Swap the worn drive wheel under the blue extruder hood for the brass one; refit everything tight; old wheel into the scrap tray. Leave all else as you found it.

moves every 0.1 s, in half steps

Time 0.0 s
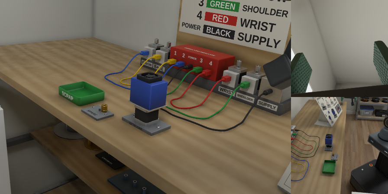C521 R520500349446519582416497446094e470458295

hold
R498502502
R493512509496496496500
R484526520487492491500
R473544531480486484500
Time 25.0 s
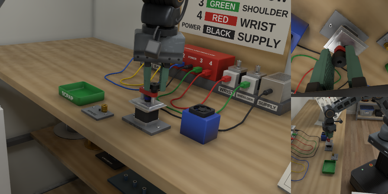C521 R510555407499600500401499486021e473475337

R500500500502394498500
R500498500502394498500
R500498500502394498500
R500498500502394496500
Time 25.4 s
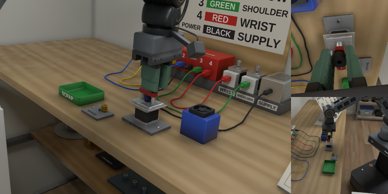C521 R510554407499600500442499419021e473475337

R500498500502394496500
R500498500502394498500
R500498500502396498500
R500498500502396498500
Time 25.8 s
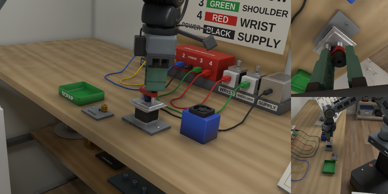C521 R510554407499600499519499402021e473475337

R500498500502396498500
R500498500502394498500
R500498500502394498500
R500498500502396498500
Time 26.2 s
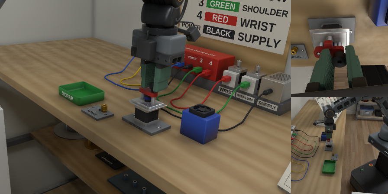C521 R510554407500600499584500446021e473475337

R500498500502396500500
R500498500502394498500
R500498500502394498500
R500498500502394498500
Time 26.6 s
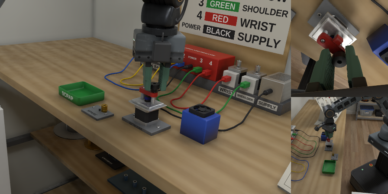C521 R510554407499600500597501523021e473475337

R500498500502394498500
R500498500502394498500
R500498500502394496500
R500498500502394496500
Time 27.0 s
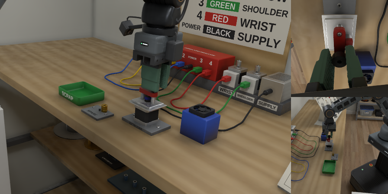C521 R509554407499600500551501586021e473475337

R500498500502394498500
R500498500502394498500
R500498500502394498500
R500498500504394498500
